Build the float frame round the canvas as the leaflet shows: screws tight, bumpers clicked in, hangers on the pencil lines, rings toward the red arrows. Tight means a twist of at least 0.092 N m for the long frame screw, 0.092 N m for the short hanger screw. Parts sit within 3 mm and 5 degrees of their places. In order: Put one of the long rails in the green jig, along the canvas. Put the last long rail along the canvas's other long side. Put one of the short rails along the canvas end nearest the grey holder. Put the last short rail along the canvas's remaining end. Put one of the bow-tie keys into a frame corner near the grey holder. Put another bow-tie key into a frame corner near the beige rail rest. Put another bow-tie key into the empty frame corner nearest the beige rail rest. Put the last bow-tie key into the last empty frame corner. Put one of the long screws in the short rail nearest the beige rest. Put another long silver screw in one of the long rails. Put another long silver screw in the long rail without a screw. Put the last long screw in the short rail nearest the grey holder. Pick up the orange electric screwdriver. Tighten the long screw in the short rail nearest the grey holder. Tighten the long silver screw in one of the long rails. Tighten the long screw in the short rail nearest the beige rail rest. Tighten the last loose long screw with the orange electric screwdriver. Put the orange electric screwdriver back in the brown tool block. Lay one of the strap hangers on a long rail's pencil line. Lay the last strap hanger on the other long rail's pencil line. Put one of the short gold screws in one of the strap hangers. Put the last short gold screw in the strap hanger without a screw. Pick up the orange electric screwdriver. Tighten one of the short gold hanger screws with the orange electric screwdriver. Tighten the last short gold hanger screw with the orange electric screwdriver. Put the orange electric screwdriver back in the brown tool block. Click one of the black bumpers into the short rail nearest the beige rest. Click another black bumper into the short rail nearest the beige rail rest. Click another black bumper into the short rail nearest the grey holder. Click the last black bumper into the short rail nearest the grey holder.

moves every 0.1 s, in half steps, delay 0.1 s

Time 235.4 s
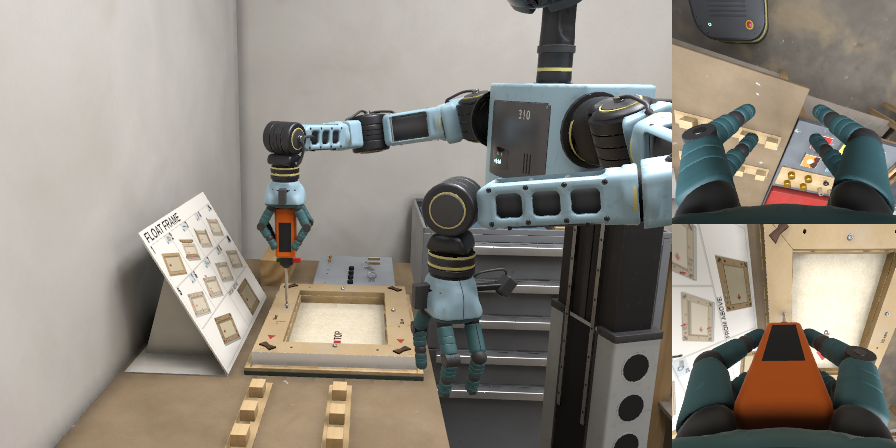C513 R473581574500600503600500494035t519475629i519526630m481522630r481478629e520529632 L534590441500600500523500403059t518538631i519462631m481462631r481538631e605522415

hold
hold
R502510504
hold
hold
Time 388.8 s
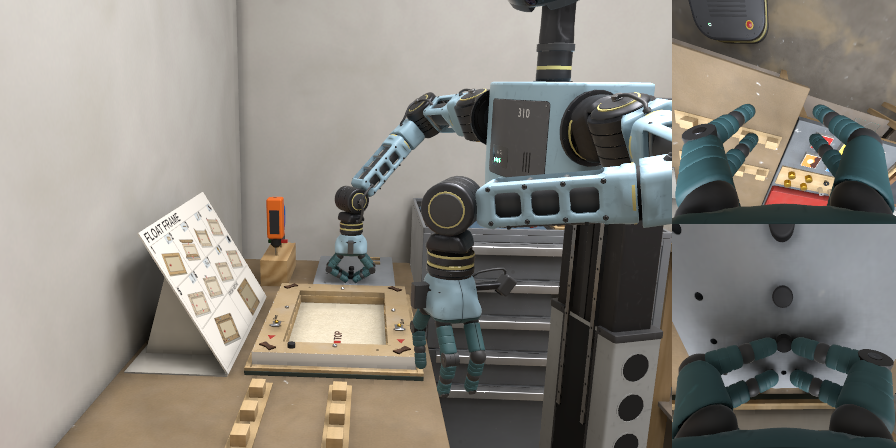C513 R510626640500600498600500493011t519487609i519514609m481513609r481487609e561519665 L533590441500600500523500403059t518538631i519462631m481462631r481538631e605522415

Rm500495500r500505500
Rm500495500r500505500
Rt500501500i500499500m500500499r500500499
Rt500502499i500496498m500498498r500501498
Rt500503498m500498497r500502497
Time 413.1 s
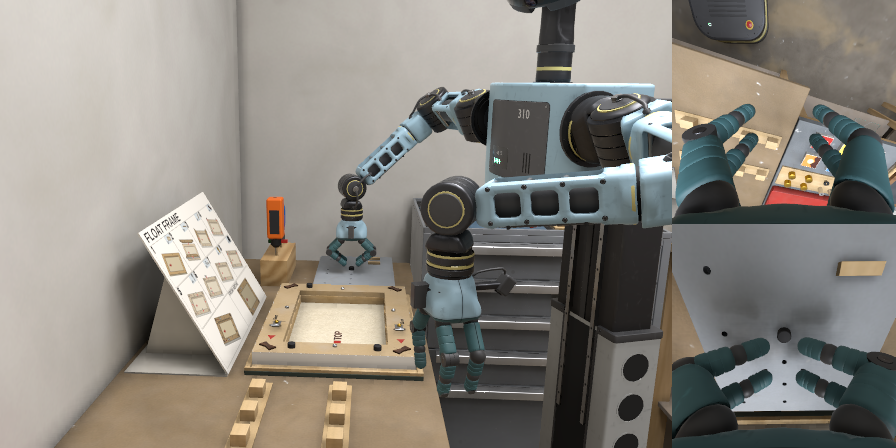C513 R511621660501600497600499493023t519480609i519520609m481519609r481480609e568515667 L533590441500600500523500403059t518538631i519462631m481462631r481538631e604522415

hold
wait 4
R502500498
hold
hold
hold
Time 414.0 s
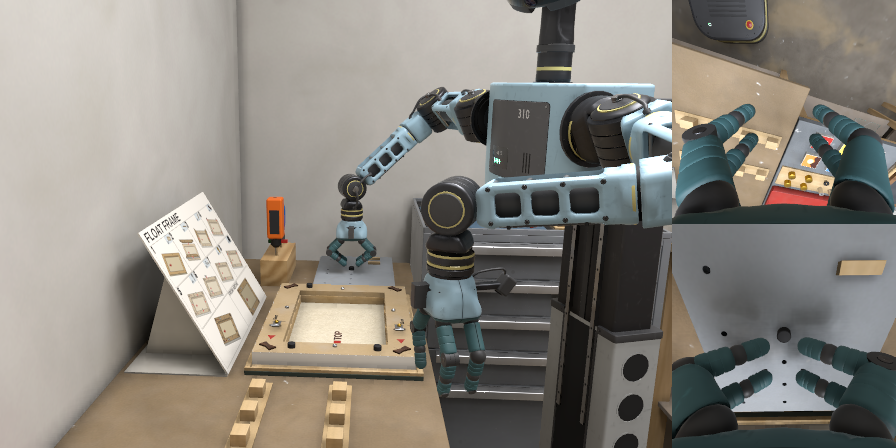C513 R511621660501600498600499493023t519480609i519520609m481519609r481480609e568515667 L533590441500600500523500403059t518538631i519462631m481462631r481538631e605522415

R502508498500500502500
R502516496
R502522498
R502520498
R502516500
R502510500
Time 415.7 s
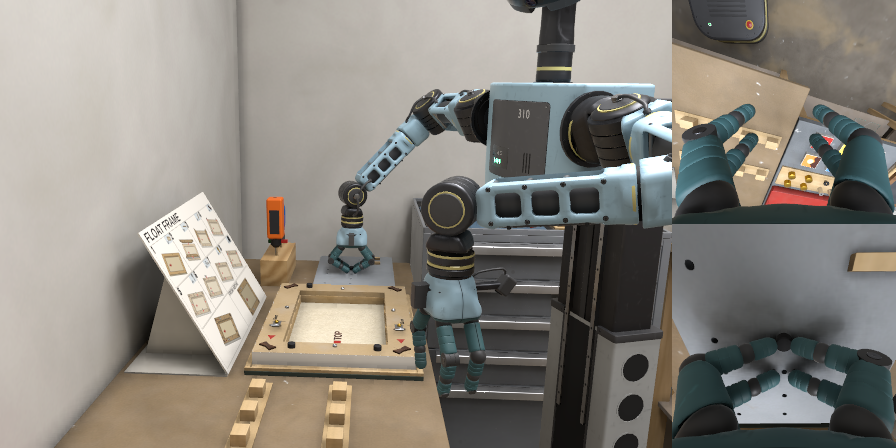C513 R511626660500600498600500493011t519486609i519514609m481511609r481489609e566517666 L534590441500600500523500403059t518538631i519462631m481462631r481538631e605522415

Rm500495500r500505500
Rt500501500i500499500m500500499r500500499
R502500500t500502499i500496498m500499498r500502498
Rt500502498i500495497m500498497r500502497
Ri500496498m500497498
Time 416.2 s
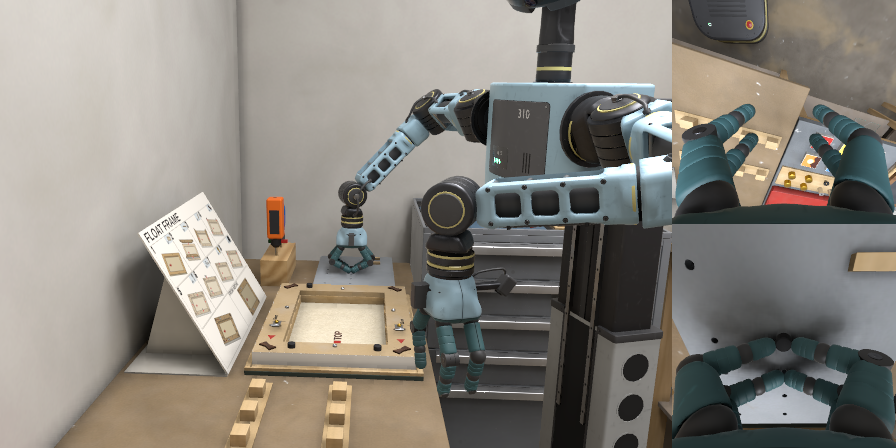C513 R511626660500600498600500493011t519486609i519513609m481507608r481493608e566517666 L533590441500600500523500403059t518538631i519462631m481462631r481538631e605522415

Rt500502499r500502499
R502500500
hold
hold
hold
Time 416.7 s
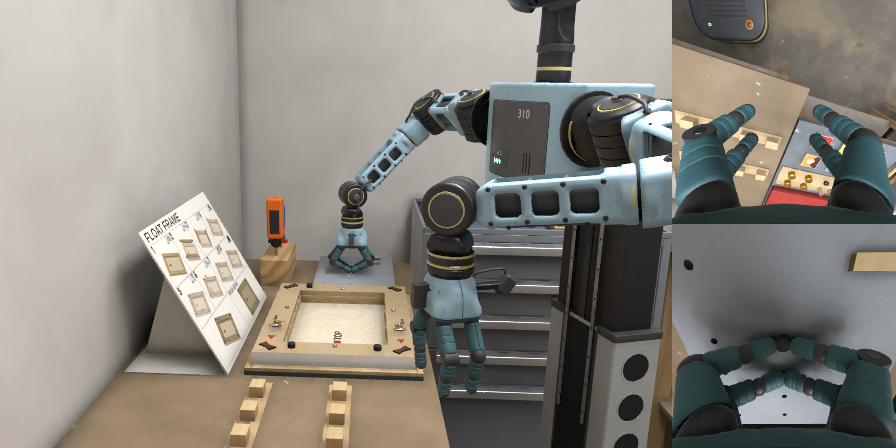C513 R511626660500600498600500493010t519486608i519513608m481506608r481493608e565517666 L533590441500600500523500403059t518538631i519462631m481462631r481538631e605522415

Rt500502499
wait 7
R502478498
R504458492
R508444464
R517444431502498500500
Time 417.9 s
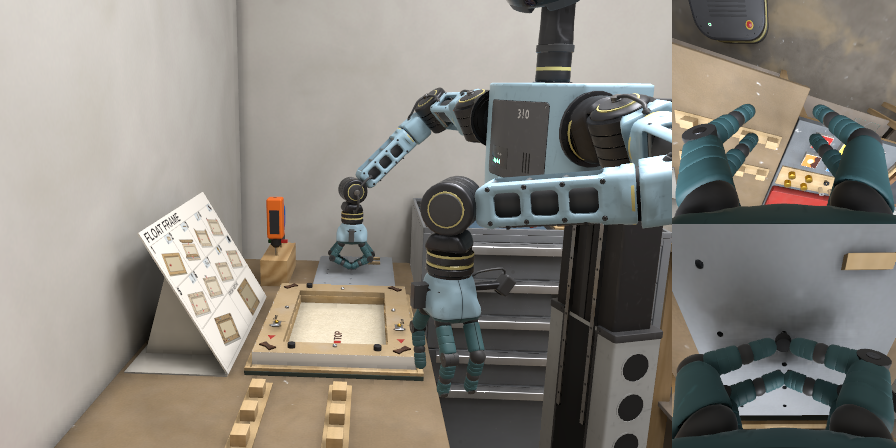C513 R512622659500600498600500493010t519486608i519513608m481506608r481493608e567516666 L533590441500600500523500403059t518538631i519462631m481462631r481538631e605522415

R525460395
R530478374
R531494362500500500500
R531498360
R531498360500500500500
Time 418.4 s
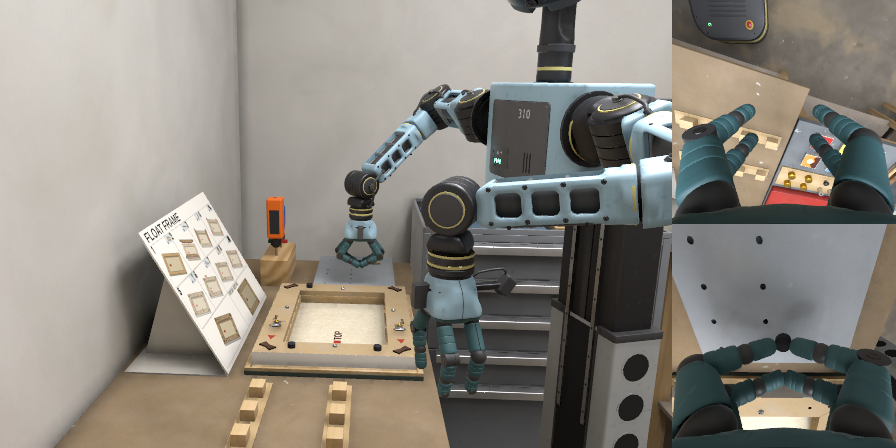C513 R517616632499600500600501494010t519486608i519513609m481506608r481493608e568514667 L533590441500600500523500403059t518538631i519462631m481462631r481538631e604522415

R531498360
R531498362500500500500
R530502372
R523506405
R515512441500500498500
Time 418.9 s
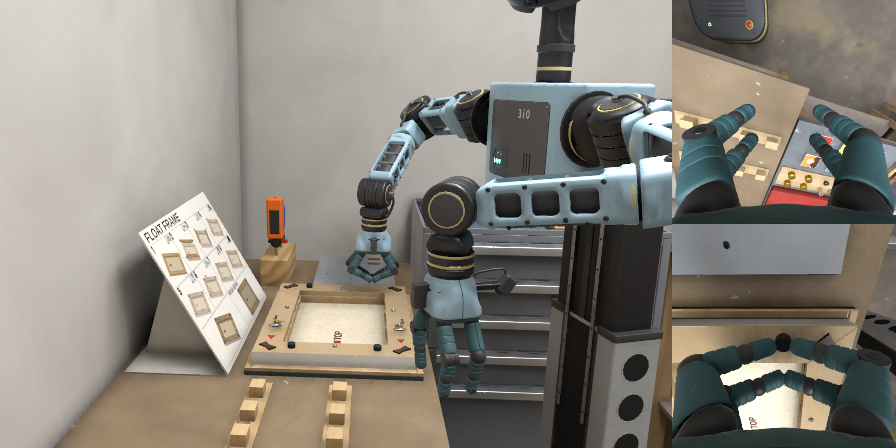C513 R522616606499600500600501494010t519486608i519513609m481506608r481493608e557521664 L533590441500600500523500403059t518538631i519462631m481462631r481538631e605522415

R509510474
hold
hold
hold
hold
hold
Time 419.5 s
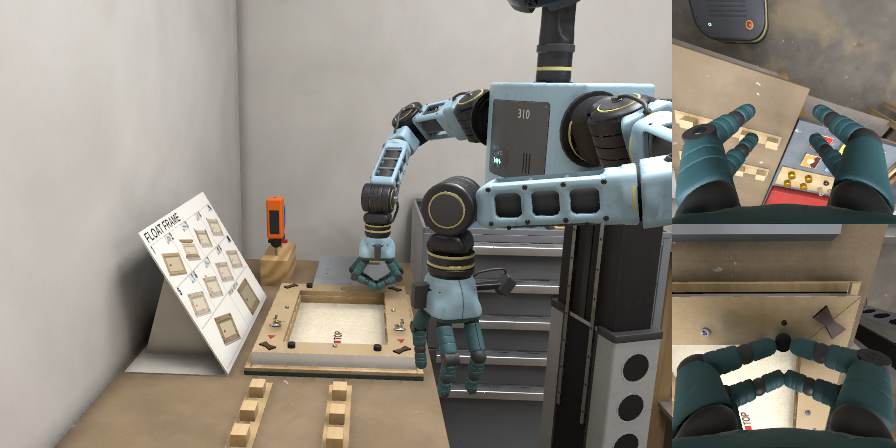C513 R524617601500600500600500494010t519486608i519513609m481506608r481493608e552525661 L533590441500600500523500403059t518538631i519462631m481462631r481538631e605522415

hold
R502500502
hold
R502500502
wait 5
R502502510
R505504518
R505508520
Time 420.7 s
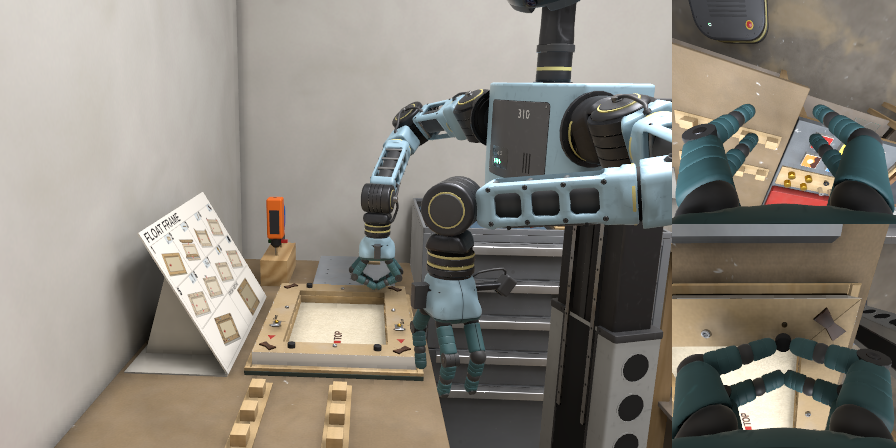C513 R524618601500600500600500494010t519486608i519513609m481506608r481493608e552525661 L533590441500600500523500403059t518538631i519462631m481462631r481538631e605522415

R505510514
R502510506
R502508502
hold
R502502500
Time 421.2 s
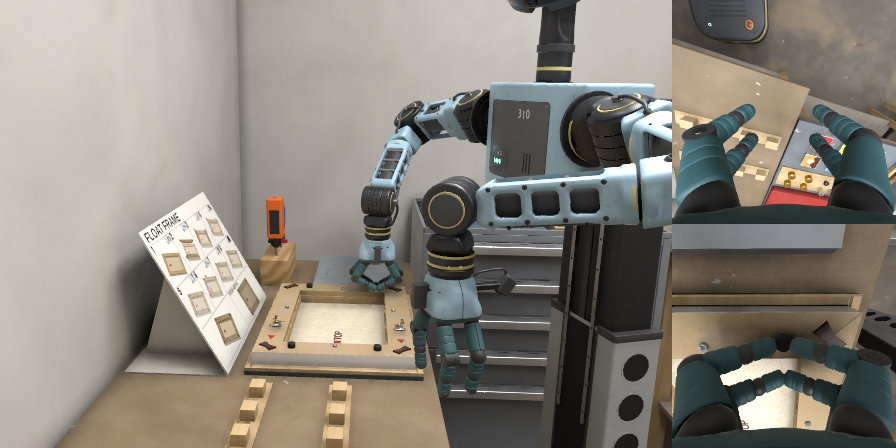C513 R524620604500600500600500494010t519486608i519513609m481506608r481493608e553524662 L533590441500600500523500403059t518538631i519462631m481462631r481538631e605522415

hold
hold
R502502500t500503499i500495497m500497498r500504498
R502504500i500494496m500496497r500505497
R502506500t500504498m500495497
R500506502i500494497
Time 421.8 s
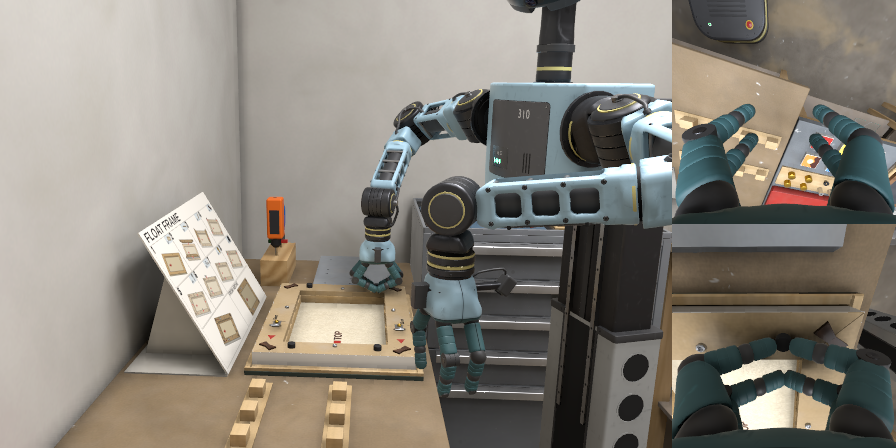C513 R524620604500600500600500494009t519486609i519512608m481506608r481494608e553525662 L533590441500600500523500403059t518538631i519462631m481462631r481538631e605522415

Ri500494497
R502504502
hold
hold
hold
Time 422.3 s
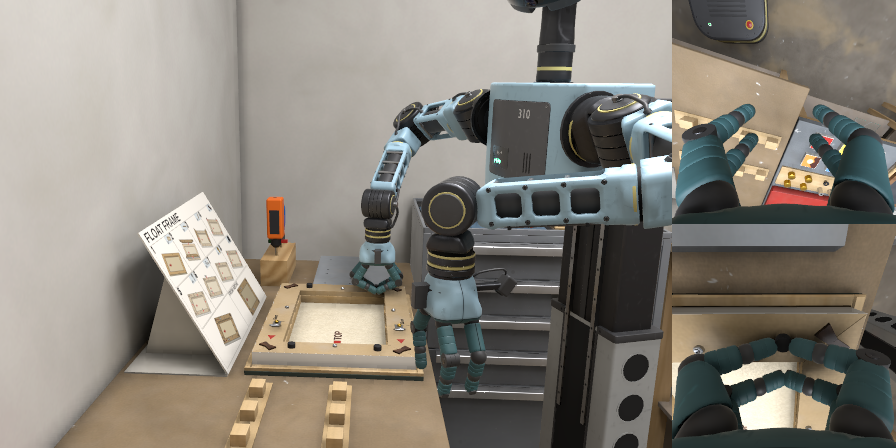C513 R524621604500600501600500494009t519487608i519512608m481506608r481494608e552525661 L534590441500600500523500403059t518538631i519462631m481462631r481538631e605522415

hold
R500498500t500502500i500497499m500498499r500502499
R500492500t500499500i500501500m500501500r500499500
R500464502t500498500i500502500m500502500r500498500
R502434504t500496499i500504499m500504499r500496499
R500408508t500489501i500511500m500515500r500484500
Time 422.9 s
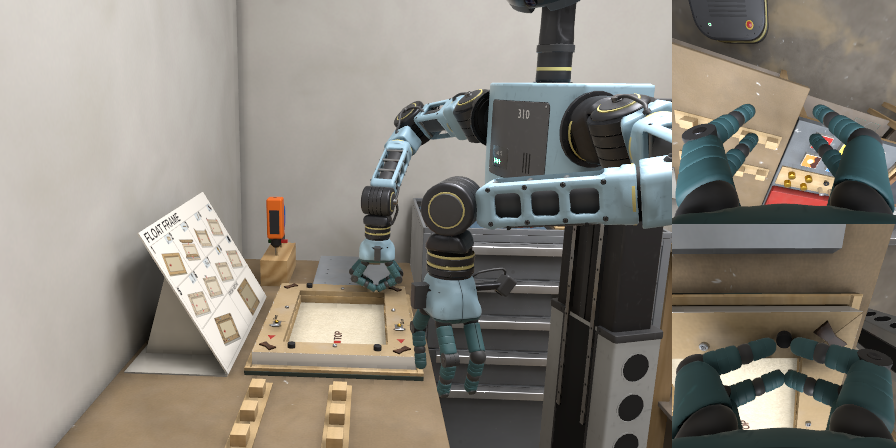C513 R524616604500600500600500494013t519485608i519514609m481508608r481492608e555523663 L533590441500600500523500403059t518538631i519462631m481462631r481538631e605522415

R499398514t500483508i500516506m500521506r500478506
R497392522t500488505m500519506
R495388530t500494503e567466517 Le498500502
R494386534e569476515
R494390534498500496500m500502501
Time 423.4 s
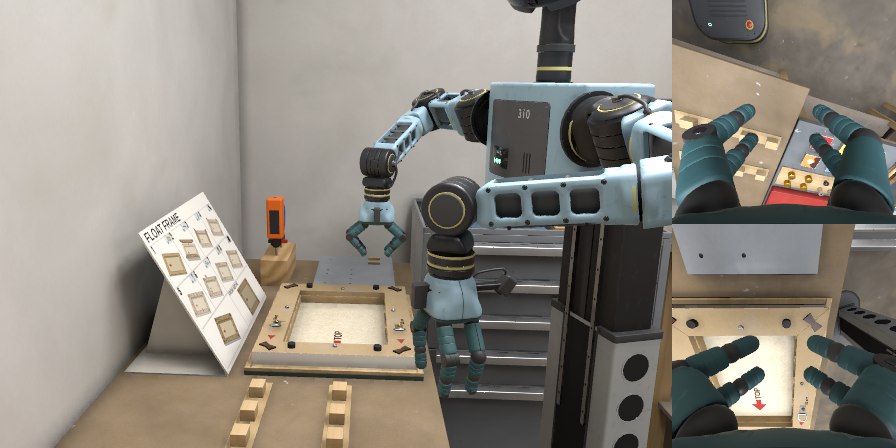C513 R523593609499600500600501494043t519470614i519530614m481529614r481471614e568514666 L533590441500600500523500403059t518538631i519462631m481462631r481538631e605522415

R495410528
R497434520
R499464512
R500484506
hold
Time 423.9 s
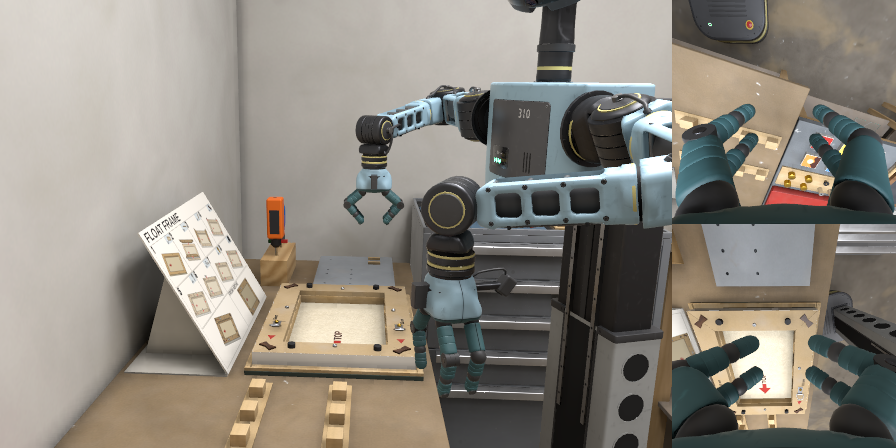C513 R522580613501600499600499494044t519470614i519530614m481530614r481470614e574513667 L534590441500600500523500403059t518538631i519462631m481462631r481538631e605522415

hold
hold
hold
hold
hold
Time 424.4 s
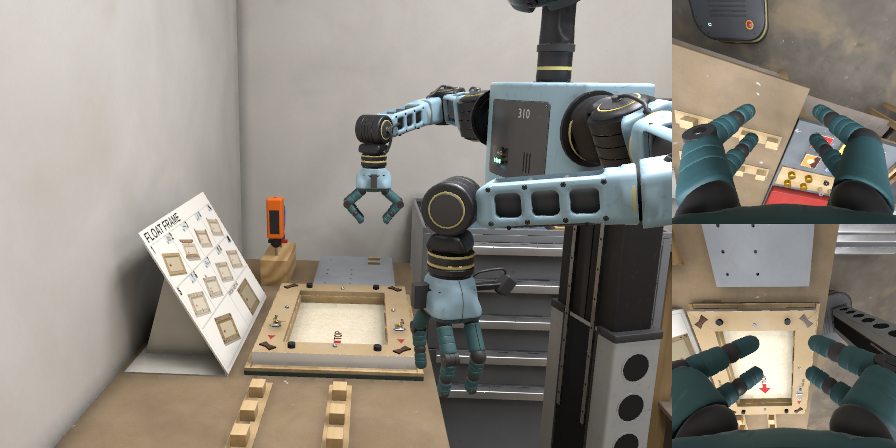C513 R522580613501600500600499494044t519470614i519530614m481530614r481470614e574513667 L534590441500600500523500403059t518538631i519462631m481462631r481538631e605522415

hold
hold
hold
hold
hold
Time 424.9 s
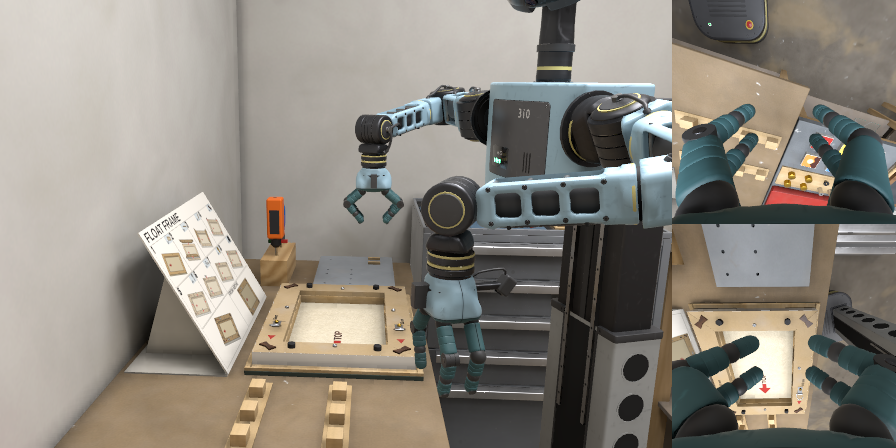C513 R522580613501600500600499494044t519470614i519530614m481530614r481470614e574513667 L533590441500600500523500403059t518538631i519462631m481462631r481538631e605522415

done
